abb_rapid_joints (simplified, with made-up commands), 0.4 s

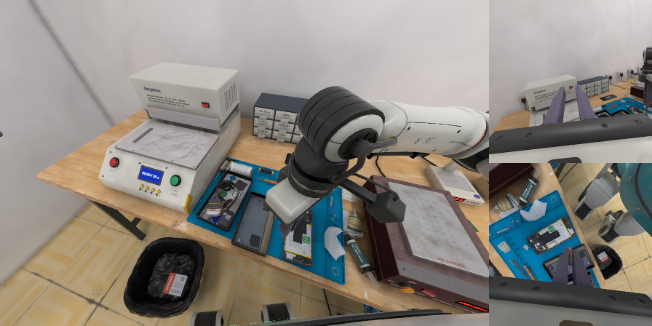R joints 87 36 -75 134 -83 101 -113, 292 -114 130, 1 1 -100, -52 86 0, 9. L joints 57 129 -71 126 30 47 -115, 377 345 354, 73 -68 1, -68 -73 0, 24. Torso joints 263. Base. Head -5 46. Camera 150 -7 483, 70 -6 -72, -9 -100 0
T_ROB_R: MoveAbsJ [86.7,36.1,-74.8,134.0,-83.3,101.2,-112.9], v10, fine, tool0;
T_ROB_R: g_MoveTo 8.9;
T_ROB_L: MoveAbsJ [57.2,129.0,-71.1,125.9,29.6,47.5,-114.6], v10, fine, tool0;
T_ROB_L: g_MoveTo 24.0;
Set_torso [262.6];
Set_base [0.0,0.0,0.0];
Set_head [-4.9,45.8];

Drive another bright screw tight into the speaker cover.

T_ROB_R: MoveAbsJ [83.7,36.6,-76.1,139.6,-85.7,100.2,-139.4], v100, fine, tool0;
T_ROB_R: g_MoveTo 0.0;
T_ROB_L: MoveAbsJ [57.2,128.7,-71.6,125.9,29.6,47.4,-115.1], v10, fine, tool0;
Set_torso [265.2];
